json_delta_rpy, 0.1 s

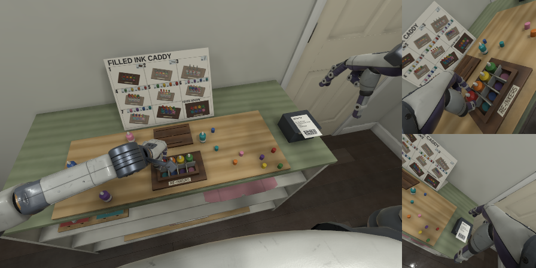R 386 -432 1146, 0 0 -100, 100 0 0, 96, tips 15 -12 123, 23 106 124, 6 106 125, -10 40 69, -21 39 64. L 458 52 869, 0 0 -100, -91 42 0, 11, tips 14 -29 124, 15 -66 125, 6 -45 63, -10 -43 56, -22 -42 51. Base. Camera 123 -16 1449, 59 -13 -80, -22 -98 0

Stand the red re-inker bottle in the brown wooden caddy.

{"right": {"position": {"x": -0.4, "y": 0.6, "z": -4.5}, "rotation": {"roll": 0.0, "pitch": 0.0, "yaw": 0.5}, "grip": 0.94, "thumb": {"thumb_x": 0.1, "thumb_y": 5.8, "thumb_z": 0.4}, "index": {"index_x": 0.5, "index_y": -7.5, "index_z": 0.5}, "middle": {"middle_x": 0.0, "middle_y": -6.0, "middle_z": 0.0}, "ring": {"ring_x": 0.2, "ring_y": 0.0, "ring_z": -1.7}, "little": {"little_x": -0.1, "little_y": 0.7, "little_z": -1.7}}, "left": {"grip": 0.00, "thumb": {"thumb_x": -0.4, "thumb_y": 4.6, "thumb_z": 1.2}, "index": {"index_x": -0.9, "index_y": -4.9, "index_z": 1.1}}}
